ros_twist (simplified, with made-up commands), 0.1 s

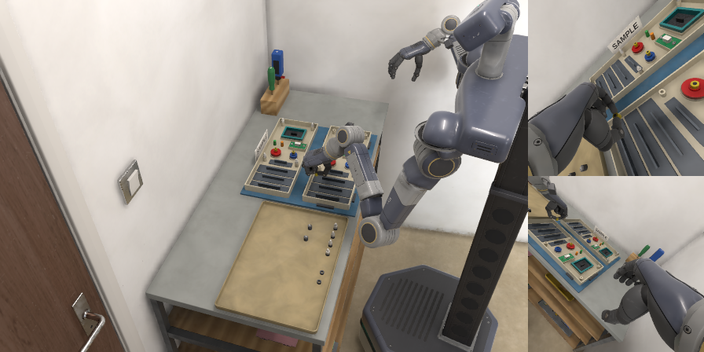R 353 -387 231, 11 22 -97, 84 50 21, 66, tips 14 6 125, 21 87 126, 4 87 125, -12 88 122, -28 89 109. L 473 108 75, 0 0 -100, -99 -13 0, 2, tips 18 -34 106, 19 -56 108, 7 -45 63, -11 -42 56, -22 -42 51. Base. Camera -84 1281 1228, 41 -63 -66, -86 -51 -5

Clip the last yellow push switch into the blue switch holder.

right_twist: {linear: {x: 0.000, y: 0.000, z: 0.000}, angular: {x: 0.00, y: 0.00, z: 0.00}}
right_gripper: {position: 0.066}
right_thumb: {thumb_x: 0.000, thumb_y: 0.000, thumb_z: 0.000}
right_index: {index_x: 0.000, index_y: 0.000, index_z: 0.000}
right_middle: {middle_x: 0.000, middle_y: 0.000, middle_z: 0.000}
right_ring: {ring_x: 0.000, ring_y: 0.000, ring_z: 0.000}
right_little: {little_x: 0.000, little_y: 0.000, little_z: 0.000}
left_twist: {linear: {x: -0.043, y: -0.122, z: -0.002}, angular: {x: 0.01, y: 0.00, z: -0.73}}
left_gripper: {position: 0.000}
left_thumb: {thumb_x: 0.000, thumb_y: 0.000, thumb_z: 0.000}
left_index: {index_x: 0.000, index_y: 0.000, index_z: 0.000}
left_middle: {middle_x: 0.000, middle_y: 0.000, middle_z: 0.000}
left_ring: {ring_x: 0.000, ring_y: 0.000, ring_z: 0.000}
left_little: {little_x: 0.000, little_y: 0.000, little_z: 0.000}
cmd_vel: {linear: {x: 0.000, y: 0.000}, angular: {z: 0.00}}
